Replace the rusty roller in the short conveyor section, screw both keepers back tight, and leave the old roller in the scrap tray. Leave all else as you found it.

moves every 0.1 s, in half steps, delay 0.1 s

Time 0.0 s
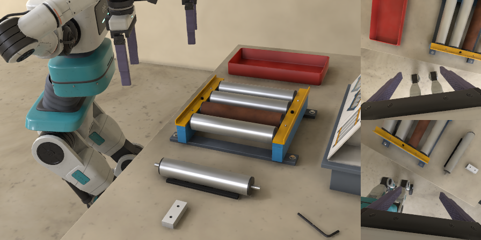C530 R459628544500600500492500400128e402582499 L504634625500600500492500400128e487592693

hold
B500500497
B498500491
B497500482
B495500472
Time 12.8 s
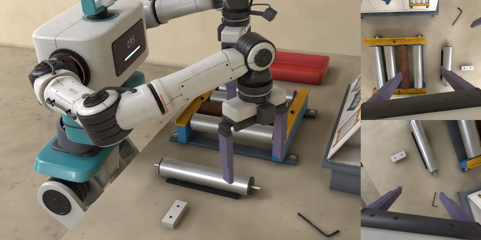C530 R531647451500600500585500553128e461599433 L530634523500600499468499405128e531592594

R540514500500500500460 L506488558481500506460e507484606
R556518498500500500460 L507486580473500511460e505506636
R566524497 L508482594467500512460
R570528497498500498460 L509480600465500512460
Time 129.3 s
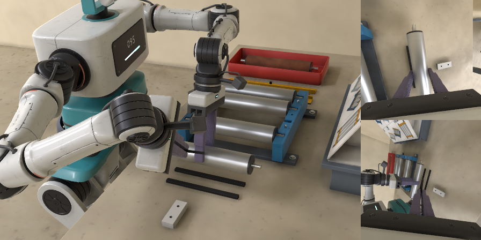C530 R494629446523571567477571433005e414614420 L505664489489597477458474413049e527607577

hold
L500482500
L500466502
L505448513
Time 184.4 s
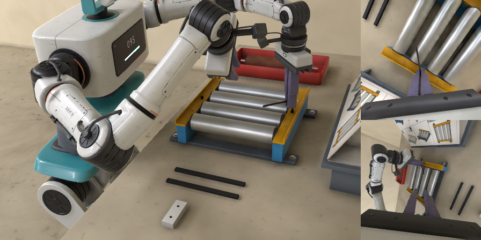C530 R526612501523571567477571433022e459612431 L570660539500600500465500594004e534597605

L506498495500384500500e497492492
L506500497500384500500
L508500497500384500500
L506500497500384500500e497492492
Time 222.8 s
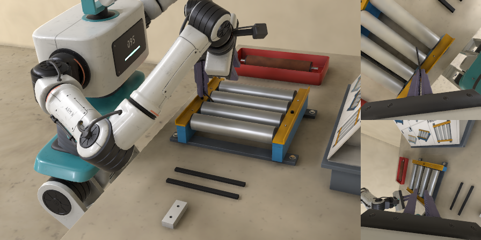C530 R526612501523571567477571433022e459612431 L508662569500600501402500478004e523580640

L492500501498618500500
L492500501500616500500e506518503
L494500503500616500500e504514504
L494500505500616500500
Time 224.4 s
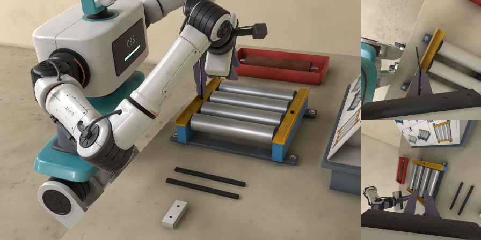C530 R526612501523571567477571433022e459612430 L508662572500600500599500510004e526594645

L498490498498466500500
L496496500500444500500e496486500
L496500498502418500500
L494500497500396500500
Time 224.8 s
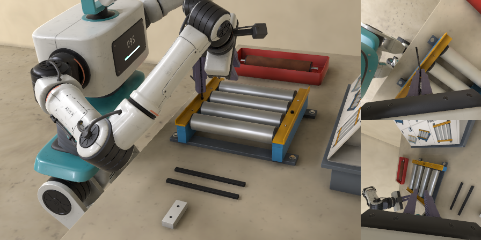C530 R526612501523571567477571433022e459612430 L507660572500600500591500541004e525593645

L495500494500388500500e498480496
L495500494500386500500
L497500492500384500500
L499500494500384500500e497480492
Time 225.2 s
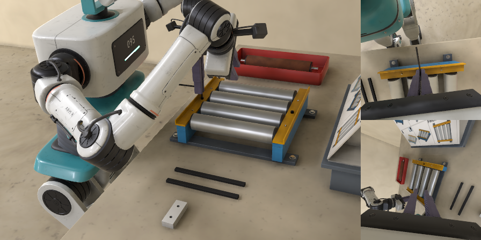C530 R526612501523571567478571433022e459612431 L506660571500600500540500592004e525589644

L501500494500384500500
L501500494500384500500
L503500494500384500500e495480492
L505498493500386500500
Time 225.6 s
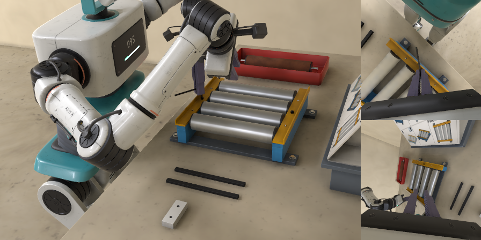C530 R526612501523571567478571433022e459612431 L506661569500600500446500584004e524585642

L506498497500386500500e493478495
L506500497500384500500
L506500499500384500500
L506500499500386500500e492482499
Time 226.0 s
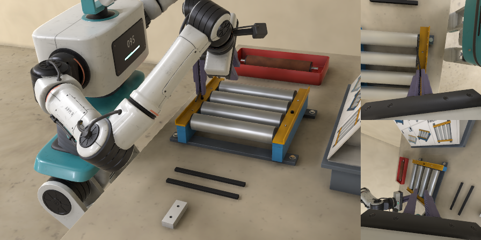C530 R526612501523571567478571433022e459612431 L507660568500600500401500513004e523581641

L508500501500386500500
L506500503500384500500e488478503
L505500506500384500500
L505500506500384500500e486478503
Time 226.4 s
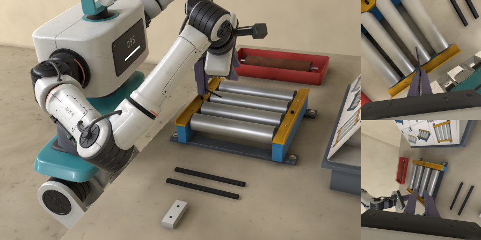C530 R526612501523571567477571433022e459612431 L509660569500600500419500441004e521577641

L503500506498384500500
L501500506500386500500
L501500506500386500500e486476501
L501498506500388500500
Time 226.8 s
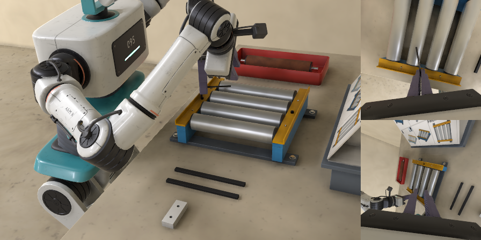C530 R526612501523571567477571433022e459612431 L509661570500600500504500400004e518573642

L497498506500408500500
L496500504500434500500
L498504502500464500500
L500508500500488500500
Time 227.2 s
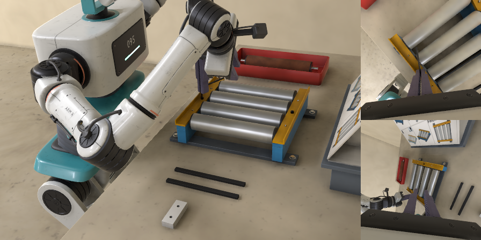C530 R526612501523571567478571433022e459612430 L509660571500600500561500421004e516569642

L500508500e500496496
L500508500
hold
hold
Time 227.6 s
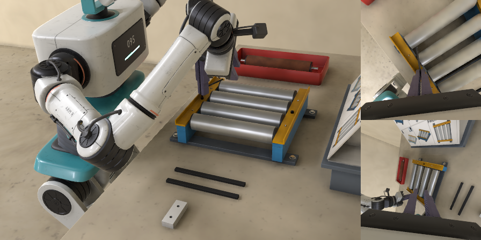C530 R526612501523571567478571433022e459612430 L509662571500600500563500422004e516568641

L500502498500524500500
L502500496500554500500
L501500494500582500500
L501500494500602502500e512520501
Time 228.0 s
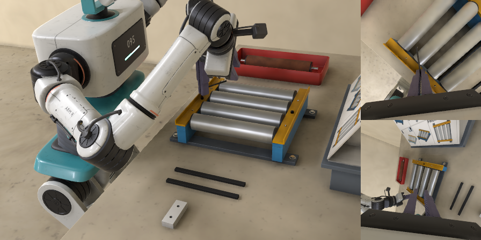C530 R526612501523571567477571433022e459612430 L509662571500600501547500412004e517569641

L499500492498610502500
L499500492498612500500
L497500492500612500500e512516497
L495500492500612500500e512516495
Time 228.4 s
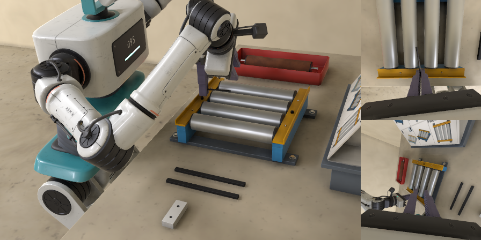C530 R526612501523571567477571433022e459612431 L509662570500600500459500409004e520574641

L493500495500612500500e510516497
L493500495498612500500
L494500497500612502500
L494500499500612502500e508516499
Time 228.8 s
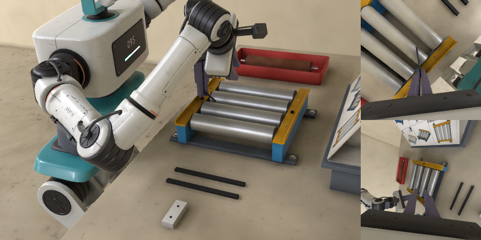C530 R526612501523571567477571433022e459612431 L508662569501600500405501470004e522578641

L492500499500610500500
L492500501498610500500
L494500503500612500500e505518506
L494500503500612500500
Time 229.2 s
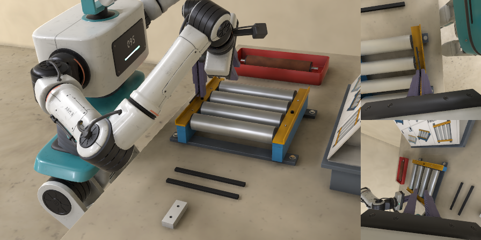C530 R526612501523571567477571433022e459612431 L507662569500600500414500551004e524582641

L494500505500612500500e503516506
L496500504500612502500
L499500506500612502500e503518510
L499500506500612500500
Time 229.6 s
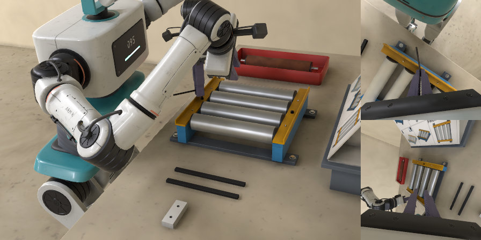C530 R526612501523571567477571433022e459612431 L506662570500600500471500596004e525586642

L501500506498612500500e499516510
L503500506500612500500
L502500504500612500500
L504500504500610500500e501514506
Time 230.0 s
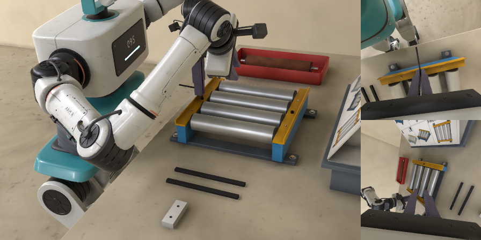C530 R526612501523571567477571433022e459612430 L506662571500600500552500585004e525589644

L504500502500592502500
L502500502500568500500
L502500500498540500500
hold
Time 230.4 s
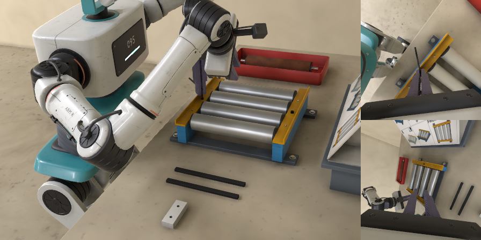C530 R526612501523571567477571433022e459612431 L507662572500600500595499532004e525592645

hold
hold
L500500500500518500500
L502500500500530500500
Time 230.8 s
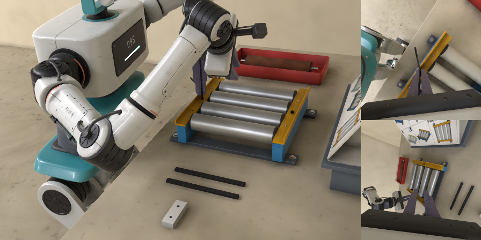C530 R526612501523571567478571433022e459612431 L507662572500600500596500529004e525593645

L500500500500522502500
hold
L500500498
hold
L500500498498502500500
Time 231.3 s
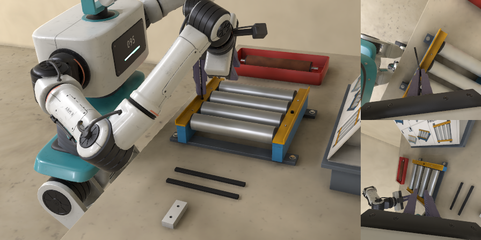C530 R526612501523571567478571433022e459612431 L507662572500600501598500518005e526593645

L498500498498482500500
L498498498498466500500e496490502
L498492498498474502500
L498484498
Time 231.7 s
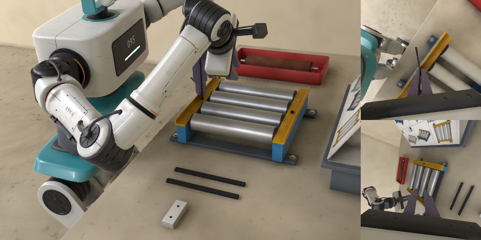C530 R526612501523571567477571433022e459612431 L507662572500600500594500533004e525592645

L500480500500498500500
L500476502502496500500
L502468496500490500500
L503460492496480502500
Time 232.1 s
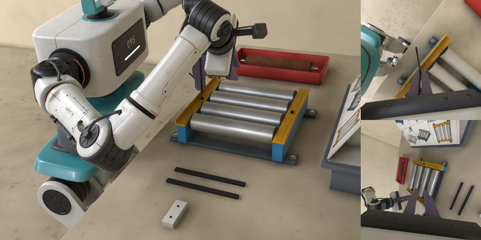C530 R526612501523571567477571433022e459612430 L507657572500600500593500537004e525590645

L506462483492458505500
L507468475491438507500e491482507
L511478469489424509500e491482507
L513482466487416513500
